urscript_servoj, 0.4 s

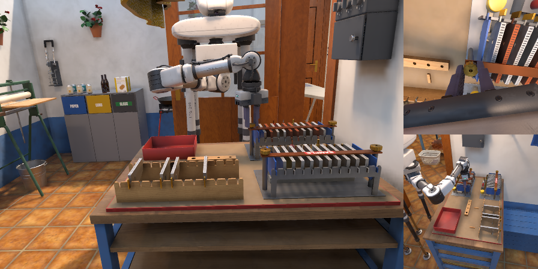R joints 44 95 -76 123 102 -99 -121, 617 119 140, 0 0 -100, -36 93 0, 25. Torso joints 682. Base. Camera 1578 -3 391, -96 -6 -29, -5 100 -5
servoj([0.7696, 1.6585, -1.3326, 2.1383, 1.7751, -1.7203, -2.1143])
rq_move(197)
set_torso([0.682])
set_base([0.000, 0.000, 0.0000])

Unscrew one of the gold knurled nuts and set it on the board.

servoj([0.7705, 1.6679, -1.3375, 2.1379, 1.7695, -1.7154, -2.5766])
rq_move(162)
set_base([0.000, 0.000, -0.0001])
